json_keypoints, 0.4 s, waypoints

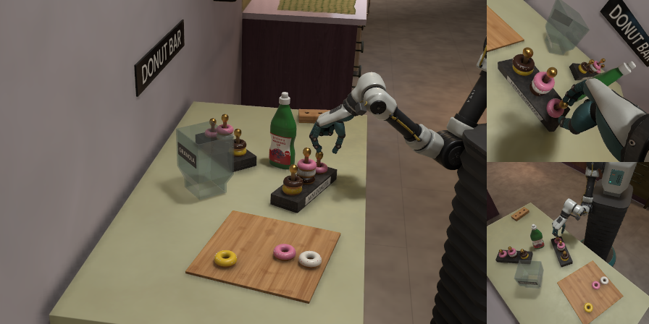R 490 -269 115, 2 -2 -100, 88 -47 2, 30, tips 15 24 124, 24 70 125, 7 69 125, -10 40 63, -22 40 56. Base. Camera 1187 1349 935, -24 -86 -45, -97 26 1
{"arm": {"points": [487.7, -267.6, 235.2, 467.6, -257.6, 114.7, 511.8, -281.4, 115.8], "thumb": [15.1, 24.3, 124.3], "index": [23.7, 69.5, 125.2], "middle": [6.5, 69.4, 124.9], "ring": [-9.8, 40.3, 63.4], "little": [-21.8, 40.0, 56.2]}, "base": [0.0, 0.0, 0.000]}

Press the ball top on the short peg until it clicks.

{"arm": {"points": [484.4, -267.7, 222.9, 464.8, -256.4, 102.4, 509.1, -280.3, 103.4], "thumb": [15.3, 24.1, 124.3], "index": [23.7, 69.1, 125.3], "middle": [6.5, 70.0, 125.0], "ring": [-9.8, 40.2, 65.5], "little": [-21.3, 39.8, 58.0]}, "base": [-0.2, -0.5, 0.000]}
